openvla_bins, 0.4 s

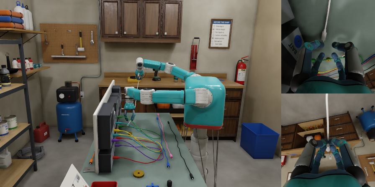R -14 -150 2078, -3 65 76, -58 -63 52, 10, tips 0 -9 122, 9 0 123, 0 15 123, -15 0 123. L -84 196 1568, 0 100 5, 65 -4 76, 32, tips 0 22 123, 23 0 123, 0 -23 123, -23 0 123. Base. Camera 626, 2 -97 -24

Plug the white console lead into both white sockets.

128 128 128 128 128 128 0 128 128 128 128 128 128 128 128 128 128 128 128 121 141 148 128 161 138 64 128 128 128 128 128 128 128 128 128 128 128 128 128 128 128
